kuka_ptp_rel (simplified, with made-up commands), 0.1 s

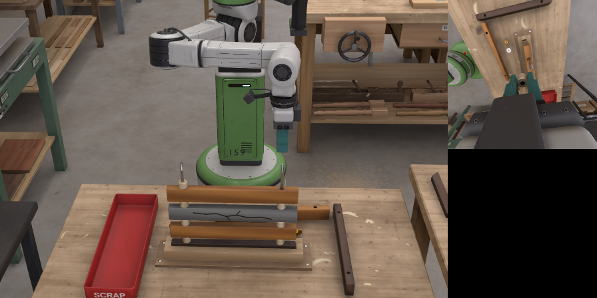R joints 33 99 -84 114 101 -91 -8, 808 143 1113, 1 1 -100, 100 0 1, 23. Torso joints 454. Base. Camera 2206 87 1967, -85 -6 -53, -6 100 -2

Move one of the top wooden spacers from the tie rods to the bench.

PTP_REL {A1 1.61, A2 0.14, A3 0.02, A4 4.54, A5 0.19, A6 1.01, A7 2.84}
GRIP(0.3)
